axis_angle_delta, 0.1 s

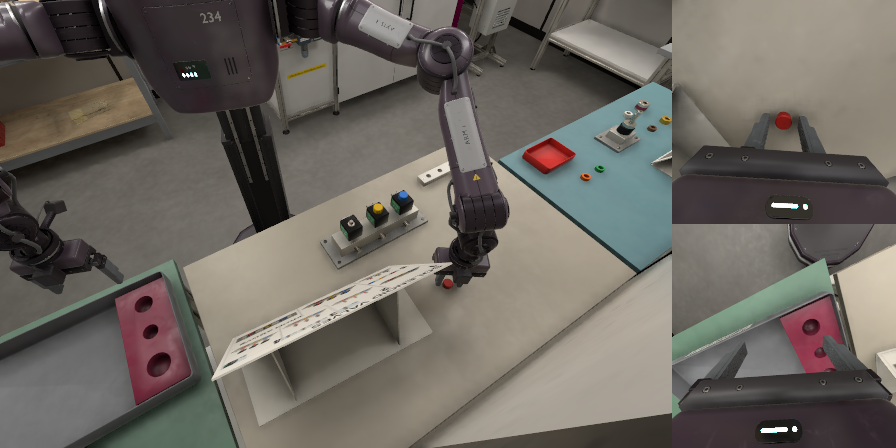R 440 -322 1002, 0 0 -100, 0 100 0, 110. L 529 470 870, 0 0 -100, 26 96 0, 41. Base. Camera 834 143 1620, -58 9 -81, 18 98 -2

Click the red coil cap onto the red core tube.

right position: 0.0 0.0 0.0
left position: 0.0 0.0 -0.4; rotation: 0.49 -0.86 -0.12 0.1
base: 0.0 0.0 0.0
